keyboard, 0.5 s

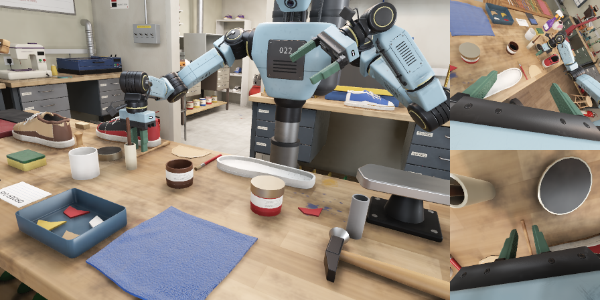R -269 327 929, 1 100 0, -87 1 49, 30. L 212 50 819, -81 59 1, -28 -39 87, 110. Camera 359, 1 33 94, 100 -3 0

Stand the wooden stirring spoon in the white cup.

R> a1 f10 s3 j1
